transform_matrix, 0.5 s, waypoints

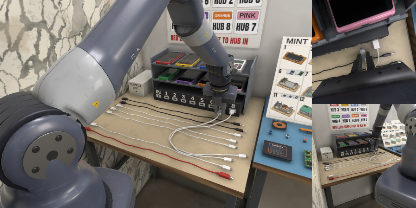R 545 -372 36, 27 -13 -95, -42 -91 0, 15. Base. Camera -161 -204 471, 87 10 -49, 7 -100 -7
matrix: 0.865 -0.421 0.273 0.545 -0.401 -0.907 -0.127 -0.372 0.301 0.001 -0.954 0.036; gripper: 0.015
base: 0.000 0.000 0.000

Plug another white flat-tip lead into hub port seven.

matrix: 0.865 -0.421 0.273 0.554 -0.401 -0.907 -0.127 -0.376 0.301 0.001 -0.954 0.037; gripper: 0.000
